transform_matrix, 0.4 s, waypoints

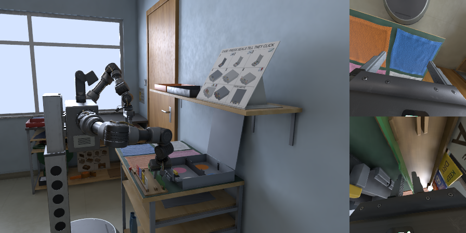R 392 -468 824, 2 50 -86, -100 4 1, 22. L 373 102 986, 0 0 -100, 0 100 0, 110. Base. Camera -53 -1699 1381, 40 90 -17, 91 -40 1
right matrix: -0.042 -0.999 0.016 0.392 -0.863 0.044 0.503 -0.468 -0.503 0.008 -0.864 0.824; gripper: 0.022
left matrix: -1.000 0.000 -0.001 0.373 0.000 1.000 0.000 0.102 0.001 0.000 -1.000 0.986; gripper: 0.110
base: 0.000 0.000 0.000

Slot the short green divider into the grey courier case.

right matrix: -0.040 -0.999 0.027 0.393 -0.866 0.048 0.498 -0.468 -0.499 -0.004 -0.867 0.819
left matrix: -1.000 0.000 0.000 0.373 0.000 1.000 0.000 0.102 0.000 0.000 -1.000 0.986
